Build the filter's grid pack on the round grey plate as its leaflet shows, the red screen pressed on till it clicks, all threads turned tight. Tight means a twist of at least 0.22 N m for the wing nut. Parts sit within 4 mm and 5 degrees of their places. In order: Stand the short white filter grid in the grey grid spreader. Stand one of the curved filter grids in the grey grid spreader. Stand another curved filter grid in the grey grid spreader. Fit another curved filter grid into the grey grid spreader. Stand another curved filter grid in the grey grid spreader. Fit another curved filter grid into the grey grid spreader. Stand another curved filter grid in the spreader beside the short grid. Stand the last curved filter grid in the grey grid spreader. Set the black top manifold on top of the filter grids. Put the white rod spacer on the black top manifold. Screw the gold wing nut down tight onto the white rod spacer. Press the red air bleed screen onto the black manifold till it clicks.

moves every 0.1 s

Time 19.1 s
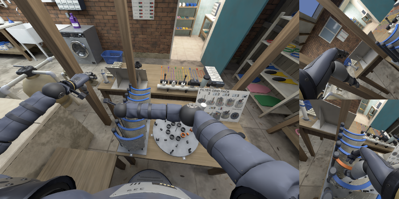C549 R461645350476597510539500592024t515527624i524567625m506567625r490541566l479539560e542589307 L406606373493587550469545417096t515512623i521394624m504394625r487393622l472396602e369584256 E503549

R500519500500500500500t500505500i500495500m500495500
R500515500t500504500i500495500m500495500
R500511500t500504500i500495500m500495500
R500506499t500504500i500495500m500495500
R500503499t500504500i500495500m500495500
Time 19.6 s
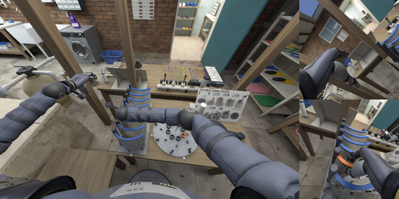C549 R461652350476597510539500592011t515533625i524560625m506559626r490541566l479539560e542593305 L406606373493587550469545417096t515512623i521394624m504394625r487393622l472396602e369584256 E503549

Rt500505500i500495500m500494500
R500501500t499500500i500495500m500500499
Rt501512496i499495498m500494497r500500499l500500499
Rt504535483i496484493m499484491r500500497l500500497
Rt508551465i494475485m498475484l501500497
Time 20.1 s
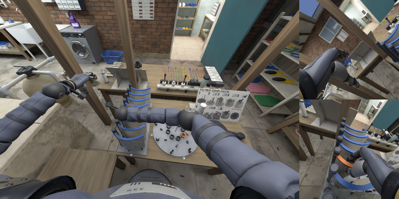C549 R461652350476597510539500592006t515536624i523557625m506557625r490541564l478539558e541593305 L406606373493587550469545417096t515512623i521394624m504394625r487393622l472396602e369584256 E503549

R500499500t510553460i494472483m498473482r500500497
R500497500i495471483m498472482r500500497l501501497
R500490500t509552461
R500482499r500500497l500500498
R501471499r500500497l500500498
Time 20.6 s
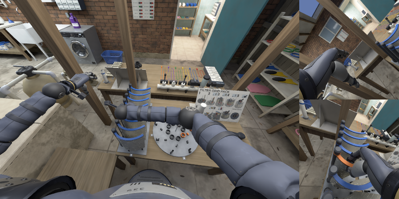C549 R461647349476597510539500592005t515537624i523557625m506556625r490541560l479540554e542592305 L406606373493587550469545417096t515512623i521394624m504394625r487393622l472396602e369584256 E503549

R501461500e504483510
R501454501r500501497l500501498e504479511
R500450500e502477511
R500449500e502469513
R500448500r499501499l500501499e501462514
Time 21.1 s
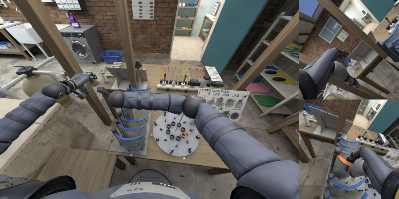C549 R461621350476597510539500592005t515537624i523557625m506556625r490541557l478541552e543580311 L406606373493587550469545417096t515512623i521394624m504394625r487393622l472396602e369584256 E503549

R501448500e501455513
R500448499e501449511
R501448500e502447508
R500449500e501449505
R500451500e500451501
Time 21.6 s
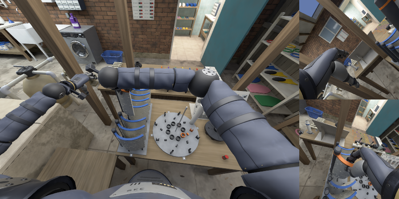C549 R462597350476597510539500592005t515537624i523557625m506556625r490542557l478542551e544554316 L406606373493587550469545417096t515512623i521394624m504394625r487393622l472396602e369584256 E503549

R500455499e500455498
R500464500e500461496
R501476500e500477497
R501488500e500492499
Re500498500
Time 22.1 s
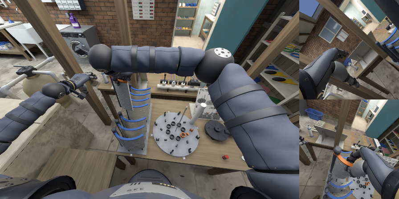C549 R462581350476597510539500592005t515537624i523557625m506556625r490542557l478542551e544538315 L406606373493587550469545417096t515512623i521394624m504394625r487393622l472396602e369584256 E503549

hold
hold
hold
hold
R509495495500498501500
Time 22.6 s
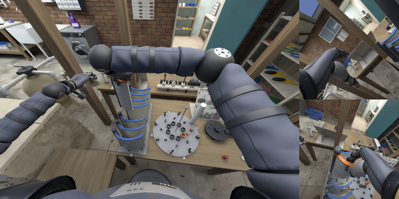C549 R462581349476597510539500592005t515537624i523557625m506556625r490542557l478542551e544538315 L406606373493587550469545417096t515512623i521394624m504394625r487393622l472396602e370584256 E503549

R518490491500495501500
R530484486500493500500
R540480482500491500500
R545479480501489500500e554489495
R547481480501487500500
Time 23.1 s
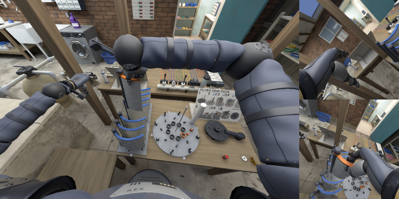C549 R480571341474596507523499597005t515537624i523557625m506556625r490542557l478542551e564534315 L406606373493587550469545417096t515512623i521394624m504394625r487393622l472396602e369584256 E503549

R549483482500487500500
R550485484499487500500
R551488486500487500500
R552490488500487500500e560506472
R553492490500487500500
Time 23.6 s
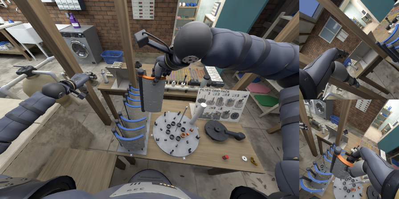C549 R507565333473596501500499600005t515537624i523557625m506556625r490542557l478542551e597536305 L406606373493587550469545417096t515512623i521394624m504394625r487393622l472396602e369584256 E503549

R553493491500486500500
R553496493500486500500
R553497495500486500500
R553500496500487500500
R553501498500487500500
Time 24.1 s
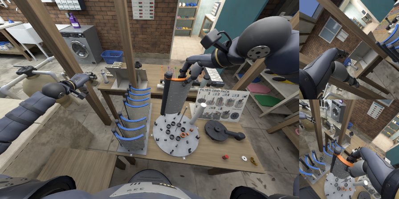C549 R536564330473596495475498597005t515537624i523557625m506556625r490542557l478542551e624545281 L406606373493587550469545417096t515512623i521394624m504394625r487393622l472396602e369584256 E503549

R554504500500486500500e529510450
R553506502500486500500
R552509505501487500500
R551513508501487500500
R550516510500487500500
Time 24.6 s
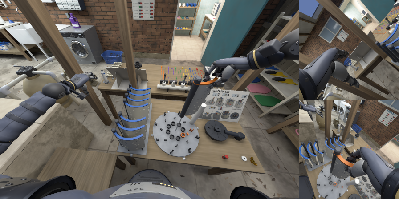C549 R562568332475596490454497589005t515537624i523557625m506556625r490542557l478542551e635551259 L406606373493587550469545417096t515512623i521394624m504394625r487393622l472396602e369584256 E503549

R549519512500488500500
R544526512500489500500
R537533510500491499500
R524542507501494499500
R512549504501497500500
